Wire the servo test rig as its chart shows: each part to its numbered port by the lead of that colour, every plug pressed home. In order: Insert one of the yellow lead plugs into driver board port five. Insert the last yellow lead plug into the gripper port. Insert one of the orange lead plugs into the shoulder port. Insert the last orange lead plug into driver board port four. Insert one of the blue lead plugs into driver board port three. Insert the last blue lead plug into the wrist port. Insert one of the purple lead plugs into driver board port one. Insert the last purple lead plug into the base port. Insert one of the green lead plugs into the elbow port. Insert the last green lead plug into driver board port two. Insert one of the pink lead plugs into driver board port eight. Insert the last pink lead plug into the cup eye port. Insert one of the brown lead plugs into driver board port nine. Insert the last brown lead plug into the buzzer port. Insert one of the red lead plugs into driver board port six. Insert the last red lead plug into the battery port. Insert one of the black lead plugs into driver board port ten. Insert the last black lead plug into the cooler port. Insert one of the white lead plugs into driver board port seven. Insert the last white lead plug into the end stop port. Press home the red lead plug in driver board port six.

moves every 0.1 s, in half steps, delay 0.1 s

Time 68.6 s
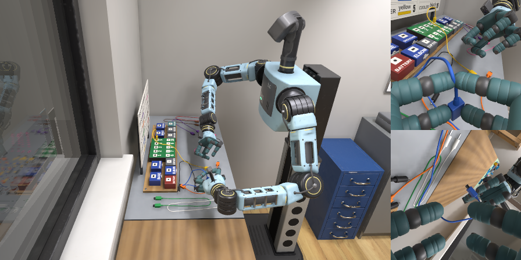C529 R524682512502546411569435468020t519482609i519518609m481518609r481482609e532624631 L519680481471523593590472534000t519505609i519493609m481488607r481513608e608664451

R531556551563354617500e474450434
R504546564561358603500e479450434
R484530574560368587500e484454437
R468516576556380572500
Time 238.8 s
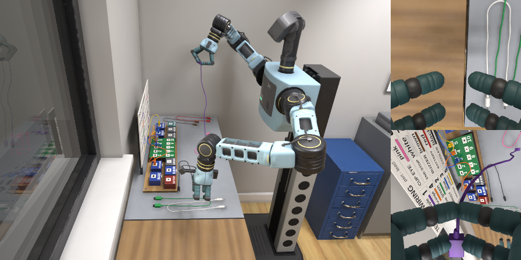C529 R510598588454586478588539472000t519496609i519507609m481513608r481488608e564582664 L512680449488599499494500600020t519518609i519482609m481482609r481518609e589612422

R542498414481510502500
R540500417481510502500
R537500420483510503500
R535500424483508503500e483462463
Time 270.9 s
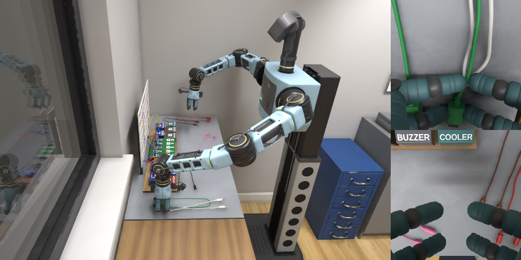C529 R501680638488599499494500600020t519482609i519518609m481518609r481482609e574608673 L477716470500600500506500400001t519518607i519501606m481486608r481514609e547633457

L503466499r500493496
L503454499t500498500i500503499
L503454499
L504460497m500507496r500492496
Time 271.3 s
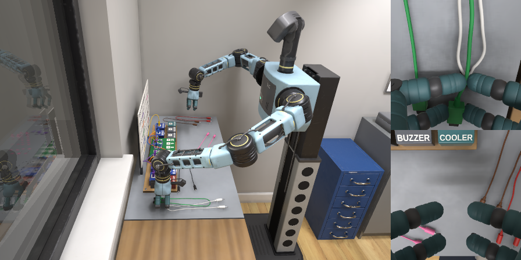C529 R501680638488599499494500600020t519482609i519518609m481518609r481482609e574608673 L476710470500600500506500400000t519517607i519501606m481486609r481514609e548631454

L503476499t500498499i500503498
Lm500508496
hold
Lt500498499
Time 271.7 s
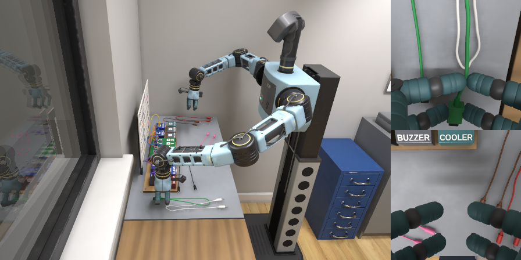C529 R501680638488599499494500600020t519482609i519518609m481518609r481482609e574608673 L476706470500600500506500400000t519516607i519501607m481486609r481514609e548629452

hold
hold
hold
L504486500t500497499i500505496m500510494r500490494
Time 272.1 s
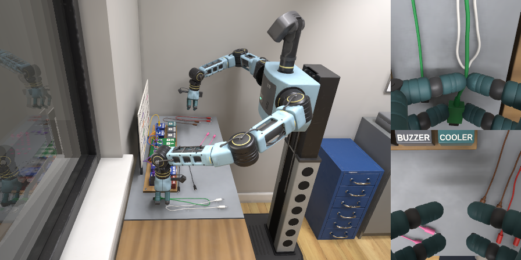C529 R501680638488599499494500600020t519482609i519518609m481518609r481482609e574608673 L476706470500600500506500400000t519516607i519501607m481487609r481514609e548629452

L507468499t500492495i500510490m500516488r500484488
L519442498t500489492i500515485m500520482r500479482
L532420498499500502500m500520482
L550400498499500506500t500490493i500514486m500520482r500479482e543454434
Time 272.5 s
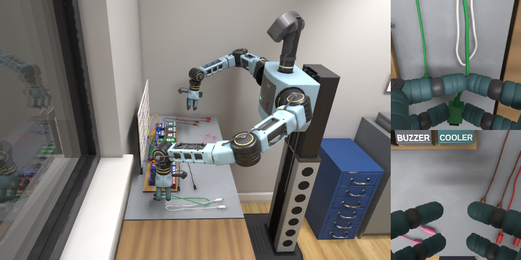C529 R501680638488599499494500600020t519482609i519518609m481518609r481482609e574608673 L478700470499600500506500400000t519514606i519503606m481487609r481513609e550627450

L565384498499500511500
L580378499499500515500m500521482
L588374498498500519500
L592376498497500521500
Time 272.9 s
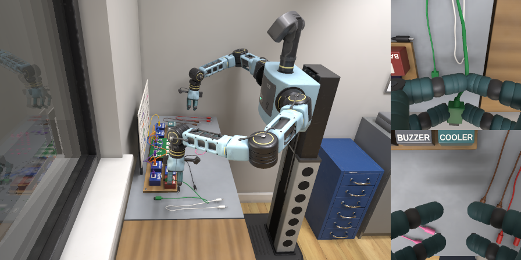C529 R501680638488599499494500600020t519482609i519518609m481518609r481482609e574608673 L489679470490600499506499400000t519513606i519503606m481487609r481513609e560618436

L595374497498500521500
L594370499498500523500
L594370499497500525500
L580382499498500523500
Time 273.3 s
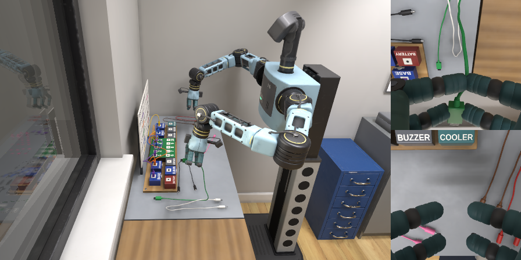C529 R501680638488599499494500600020t519482609i519518609m481518609r481482609e574608673 L505656470475597496506498400000t519513606i519503606m481488609r481513609e577611426

L563398499497500521500
L546408498498500519500
L534412499498500519500
L521412497498500517500
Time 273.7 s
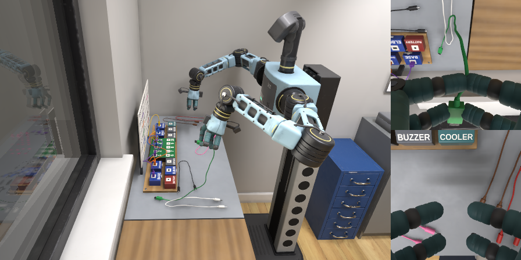C529 R501680638488599499494500600020t519482609i519518609m481518609r481482609e573608673 L515638470461592494507497400000t519513606i519503606m481488609r481513609e590606422

L512412499498500517500
L503412499498500517500
L500414500498500519500
L500414500496500518500
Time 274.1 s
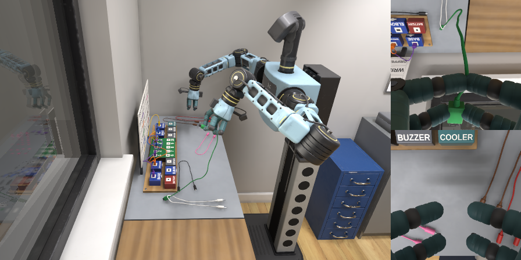C529 R501680638488599499494500600020t519482609i519518609m481518609r481482609e573608673 L517622469451587493507496400000t519513606i519503606m481488609r481513609e593604422

L500412500497500516500e482480505
L500410500497500516500
L500416500497500514500
L500442500499500511500
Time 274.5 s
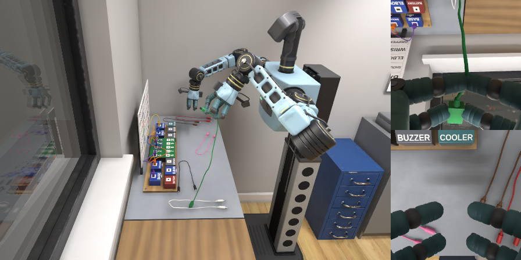C529 R501680638488599499494500600020t519482609i519518609m481518609r481482609e573607673 L516606469443581492508495400000t519513606i519503606m481488609r481513609e590600422

hold
L503492499
hold
hold
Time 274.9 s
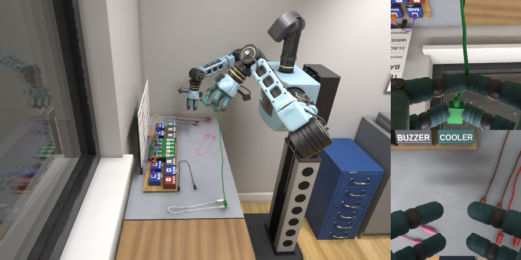C529 R501680638488599499494500600020t519482609i519518609m481518609r481482609e573607673 L516601470440579491508495400000t519513606i519503606m481488609r481513609e587599423

hold
hold
hold
L502500501
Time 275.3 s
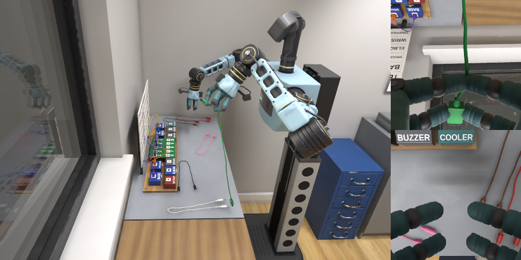C529 R501680638488599499494500600020t519482609i519518609m481518609r481482609e573607673 L516601469440579491508495400000t519513606i519503606m481488609r481513609e588599423

hold
hold
hold
hold
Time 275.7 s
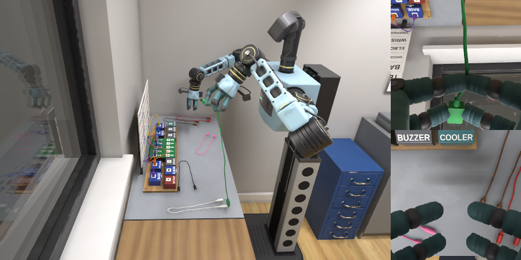C529 R501680638488599499494500600020t519482609i519518609m481518609r481482609e573607673 L516601470440579491508495400000t519513606i519503606m481488609r481513609e587599423

hold
hold
hold
hold
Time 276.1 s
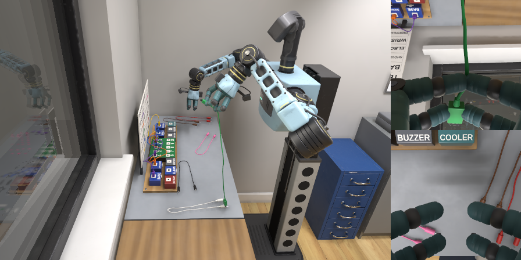C529 R501680638488599499494500600020t519482609i519518609m481518609r481482609e573607673 L516601470440579491508495400000t519513606i519503606m481488609r481513609e587599423

hold
hold
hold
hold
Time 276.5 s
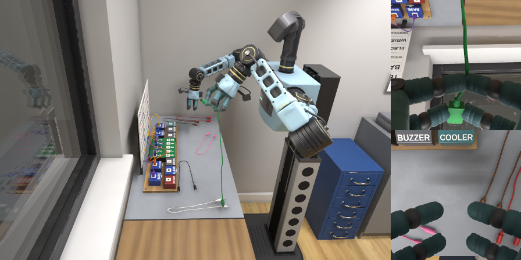C529 R501680638488599499494500600020t519482609i519518609m481518609r481482609e573607673 L516601470440579491508495400000t519513606i519503606m481488609r481513609e587599423

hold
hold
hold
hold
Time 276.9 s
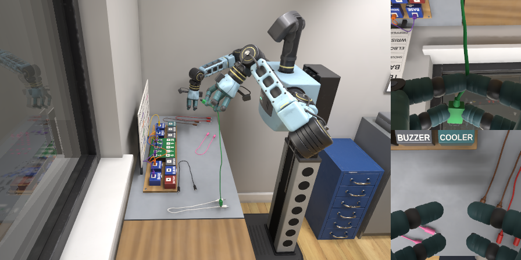C529 R501680638488599499494500600020t519482609i519518609m481518609r481482609e573607673 L516601470440579491508495400000t519513606i519503606m481488609r481513609e587599423

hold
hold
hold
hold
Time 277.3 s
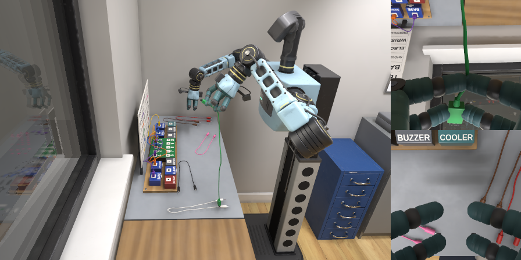C529 R501680638488599499494500600020t519482609i519518609m481518609r481482609e573607673 L516601470440579491508495400000t519513606i519503606m481488609r481513609e587599423

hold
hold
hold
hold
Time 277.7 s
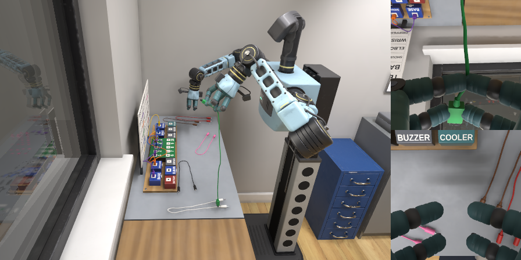C529 R501680638488599499494500600020t519482609i519518609m481518609r481482609e573607673 L516601470440579491508495400000t519513606i519503606m481488609r481513609e587599423

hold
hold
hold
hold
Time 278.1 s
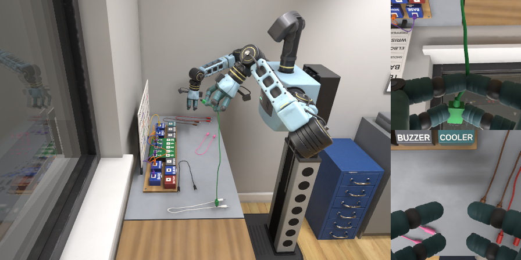C529 R501680638488599499494500600020t519482609i519518609m481518609r481482609e573607673 L516601470440579491508495400000t519513606i519503606m481488609r481513609e587599423

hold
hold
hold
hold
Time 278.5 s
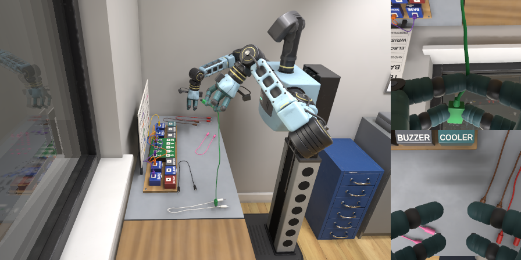C529 R501680638488599499494500600020t519482609i519518609m481518609r481482609e573607673 L516601470440579491508495400000t519513606i519503606m481488609r481513609e587599423

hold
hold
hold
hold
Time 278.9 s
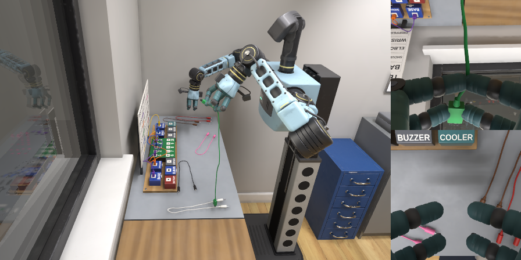C529 R501680638488599499494500600020t519482609i519518609m481518609r481482609e573607673 L516601470440579491508495400000t519513606i519503606m481488609r481513609e587599423

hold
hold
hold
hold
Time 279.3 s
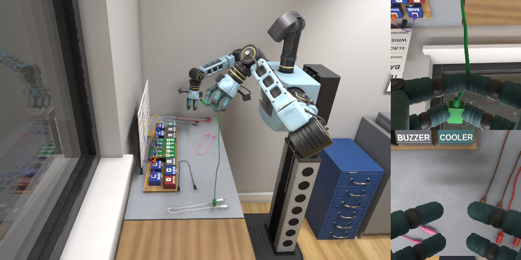C529 R501680638488599499494500600020t519482609i519518609m481518609r481482609e573607673 L516601470440579491508495400000t519513606i519503606m481488609r481513609e587599423

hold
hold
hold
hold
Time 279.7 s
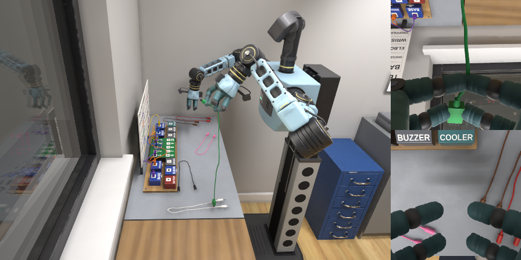C529 R501680638488599499494500600020t519482609i519518609m481518609r481482609e573607673 L516601470440579491508495400000t519513606i519503606m481488609r481513609e587599423

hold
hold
L506500519503500499500
L509502540506502501500
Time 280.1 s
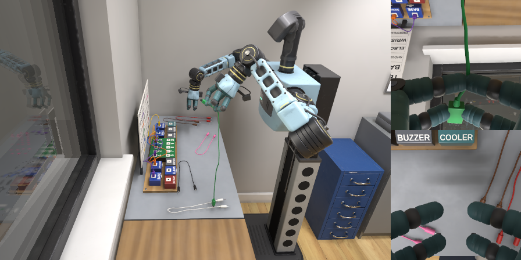C529 R501680638488599499494500600020t519482609i519518609m481518609r481482609e573607673 L516601470440580492508496400000t519513606i519503606m481488609r481513609e587599423

L512502562509504500500
L515502574511506501500
L517504584513506500500
L518504591516506499500
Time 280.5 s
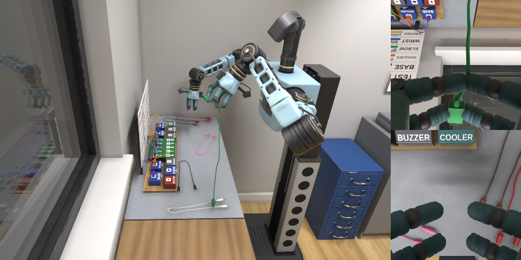C529 R501680638488599499494500600020t519482609i519518609m481518609r481482609e573607673 L518601481440580497506500400000t519513606i519503606m481488609r481513609e582598425

L519504598518506500500
L520504601518508500500
L521506604518508500500e441480534
L521506604518508500500e441478540
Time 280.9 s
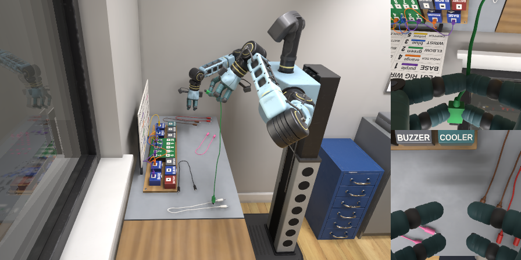C529 R501680638488599499494500600020t519482609i519518609m481518609r481482609e573607673 L521602499440580507502510401000t519513606i519503606m481488609r481513609e572595429

L520504601518508500500e443476544
L519504598518508500500
L518504591515508501500
L517504584515506501500
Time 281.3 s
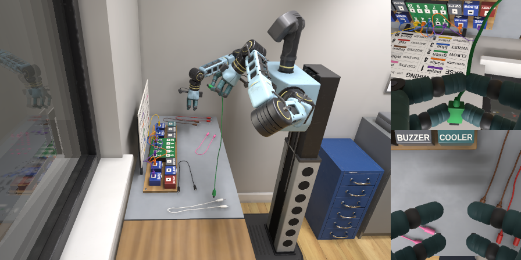C529 R501680638488599499494500600020t519482609i519518609m481518609r481482609e573607673 L524603517440578517498520402000t519513606i519503606m481488609r481513609e561591436

L515502574513506500500
L513504560512504499500
L508510537509504500500
L506520516
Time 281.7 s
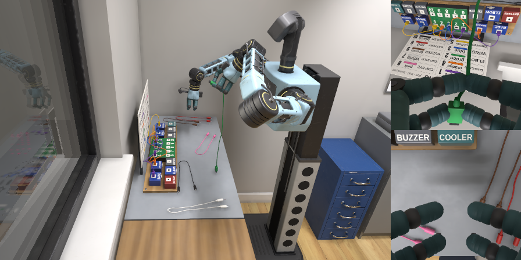C529 R501680638488599499494500600020t519482609i519518609m481518609r481482609e573607673 L526604530441577524496527404000t519513606i519503606m481488609r481513609e553588445

L504534502
L502548496
L496564498
L485576499
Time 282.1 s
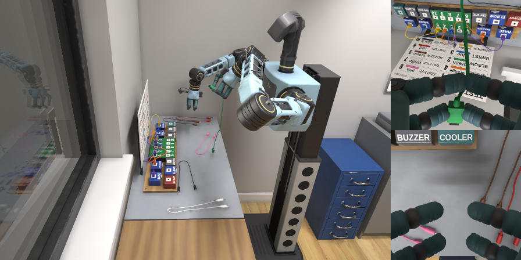C529 R501680638488599499494500600020t519482609i519518609m481518609r481482609e573607673 L526611531441577526495528404000t519513606i519503606m481488609r481513609e552591445

L460592500499502502500e502546487
L436600500495506502500
L425594495482522509500
L425580490468538516500
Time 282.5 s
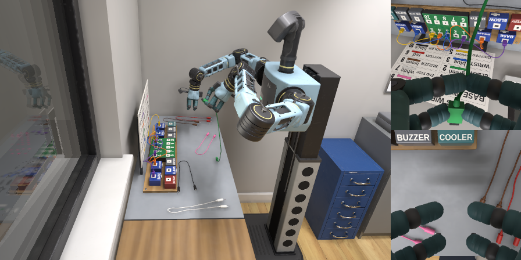C529 R501680638488599499494500600020t519482609i519518609m481518609r481482609e574608673 L517627532441577526492526404000t519513606i519503606m481488609r481513609e552598443

L431562486458550522500
L439550484454554522500
L443542484454556522500
L448538484454556522500
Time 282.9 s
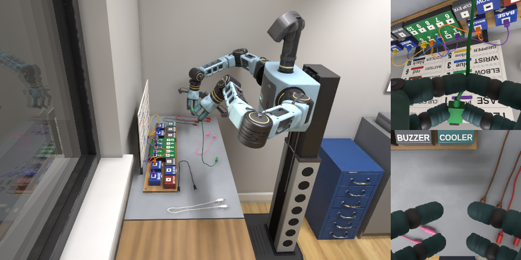C529 R501680638488599499494500600020t519482609i519518609m481518609r481482609e574608673 L504640530440576524458496409000t519513606i519503606m481488609r481513609e553604442

L449534482453554524500
L453532482451554523500
L455530483451554523500e497490505
L457530484451554523500
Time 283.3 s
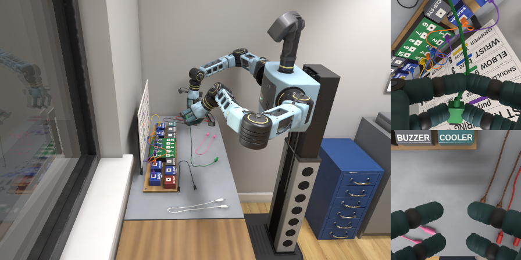C529 R501680638488599499494500600020t519482609i519518609m481518609r481482609e574608673 L496646527438575523436469430000t519513606i519503606m481488609r481513609e553605442

L459528484451552523500
L460526485451552523500
L464526487450552525500
L466526488450550525500
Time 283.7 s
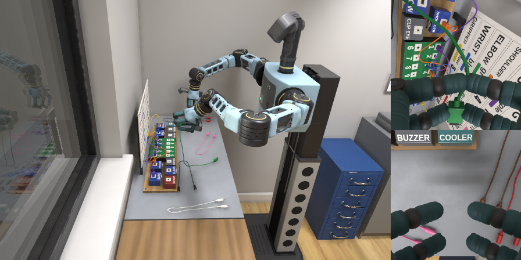C529 R501680638488599499494500600020t519482609i519518609m481518609r481482609e574608673 L488651525435573521425443467000t519513606i519503606m481488609r481513609e552604442

L469526487449548527500
L470526488449546527500
L474528490448544528500
L476528490446542529500
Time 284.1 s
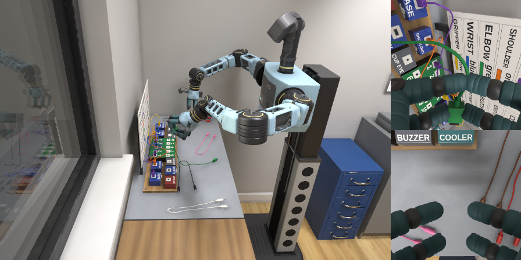C529 R501680638488599499494500600020t519482609i519518609m481518609r481482609e574608673 L482656523430569519432428510000t519513606i519503606m481488609r481513609e551603444

L478528490445538531500
L482528491444536533500
L486530493443534535500
L489532495440530536500e477502529
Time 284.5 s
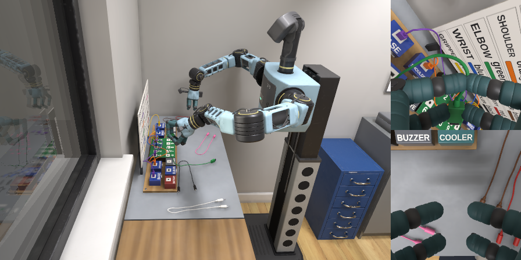C529 R501680638488599499494500600020t519482609i519518609m481518609r481482609e574608673 L477661522422560514453427550000t519513606i519503606m481488609r481513609e549603446

L492534494440526536500
L494534495439522535500
L496538494438518536500
Re496500500 L498542495438514536500e473538547
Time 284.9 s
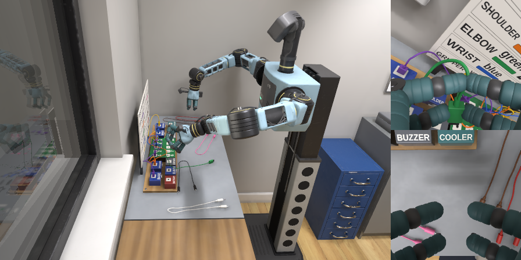C529 R501680638488599499494500600020t519482609i519518609m481518609r481482609e574607673 L475667521412547508478445581000t519513606i519503606m481488609r481513609e545604451

L503548495436510536500e476556544
L503554495434508535500e484576543
L503570493436504531500e485582553
L503580493444502528500e493584552
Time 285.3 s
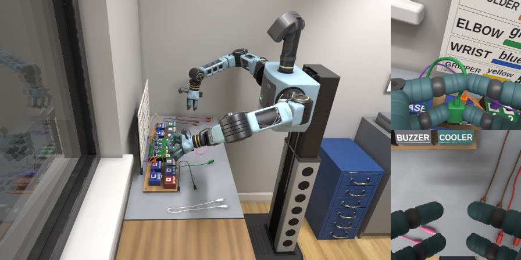C529 R501680638488599499494500600020t519482609i519518609m481518609r481482609e574608673 L474676520404528499493479598000t519513606i519503606m481488609r481513609e540613459

L503582493462500519500e501582543
L501574494e508568529
L501550494
hold
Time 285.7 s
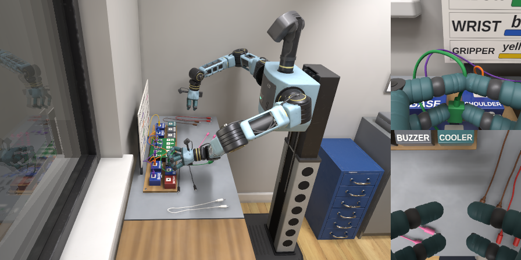C529 R501680638488599499494500600020t519482609i519518609m481518609r481482609e574608673 L474689519402516494494501600000t519513606i519503606m481488609r481513609e540627467

hold
L503502499i500514485
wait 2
L504500497504500502500
L504502497507500503500e508516493
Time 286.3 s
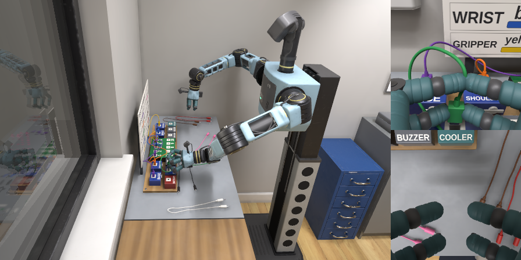C529 R501680638488599499494500600020t519482609i519518609m481518609r481482609e574607673 L474691519402517494494500600000t519513606i519503607m481488609r481513609e540629468

L504504495512498503500e513526491
L504506495512498503500
L504508495509500504500
L504510497
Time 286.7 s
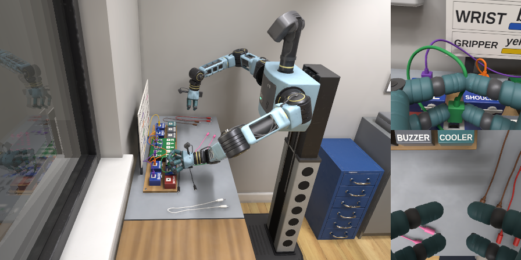C529 R501680638488599499494500600020t519482609i519518609m481518609r481482609e574607673 L474692518401515494493495600000t519513606i519503607m481488609r481513609e542632466

L503512499
L503512499500500500500
hold
hold
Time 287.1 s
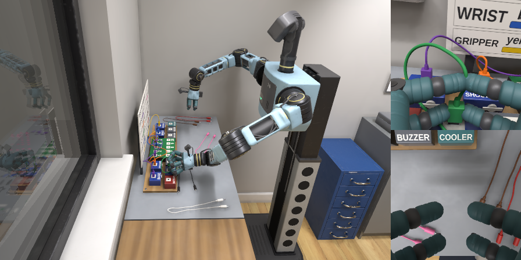C529 R501680638488599499494500600020t519482609i519518609m481518609r481482609e574607673 L474694518401514495494493600000t519513606i519503607m481488609r481513609e543634467

hold
L499510497
L501512498
L501516498
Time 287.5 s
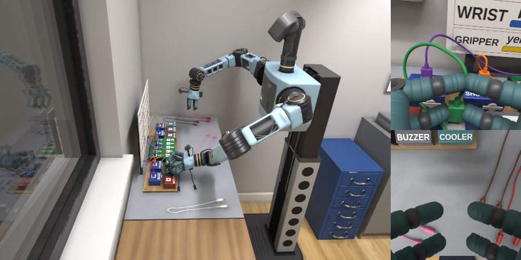C529 R501680638488599499494500600020t519482609i519518609m481518609r481482609e573607673 L474694518401514495494493600000t519513606i519503607m481488609r481513609e543634467

L501518498
L501520498
L501518498
hold
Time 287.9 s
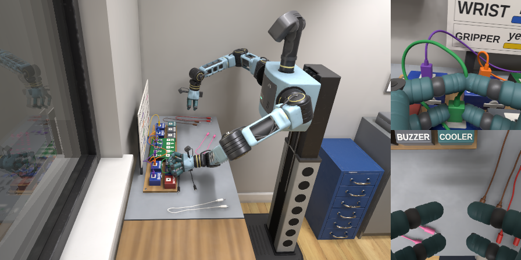C529 R501680638488599499494500600020t519482609i519518609m481518609r481482609e573607673 L474696518401514495494493600000t519513606i519503607m481488609r481513609e543635468

hold
hold
Rt500499500i500502500m500502500r500498500 L501510498m500520482
L501504498t500494496i500506492m500515488r500485488
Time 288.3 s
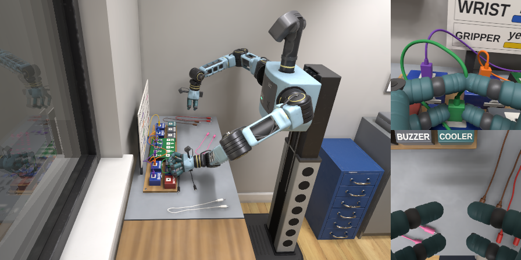C529 R502680638488599499494500600021t519482609i519518609m481518609r481482609e573607673 L474696518401514495494493600000t519513606i519503607m481488609r481513609e543635468

Rm500501500 L503500499t500502501i500489500m500502496r500497496
R501500494501500498500 L505498498t500507503i500481502m500493500r500507500
R501504471503498490500 L516496499t500508503i500477503m500491500r500508500
R501512443506496478500 L531492500t500507502i500482501m500492500r500509500
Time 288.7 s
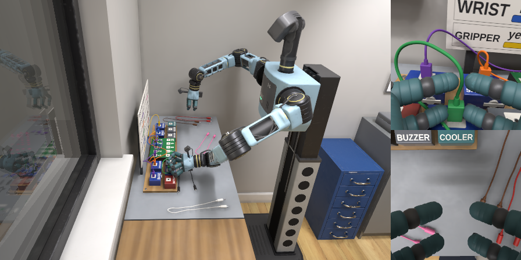C529 R501680637489599499494500600023t519481609i519520609m481519609r481480609e573607673 L474696518401515495494493600010t519517608i519491608m481484609r481516609e543635467

R503520406509490462500 L553490501t500503501i500491501m500496500r500505500
R507528381512486452500 L571488501r500501500
R510530365511484450500 L586486502
R514530360508484455500e378512390 L590482502501502498500e525518468
